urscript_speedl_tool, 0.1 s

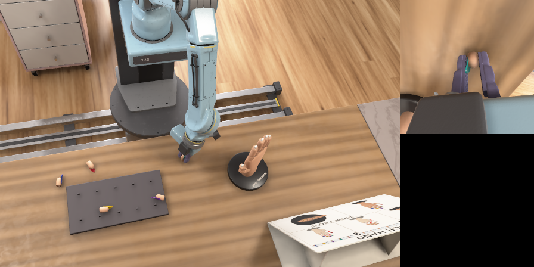R 62 1107 538, -19 96 -19, -69 1 73, 15. Base. Camera 1129, 9 87 49, 100 -10 0

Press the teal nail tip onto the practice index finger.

speedl(in_tool([-0.003, -0.060, -0.145, 0.00, 0.00, 0.00]), a=5)
rq_move(255)
set_base([0.000, 0.000, 0.00])
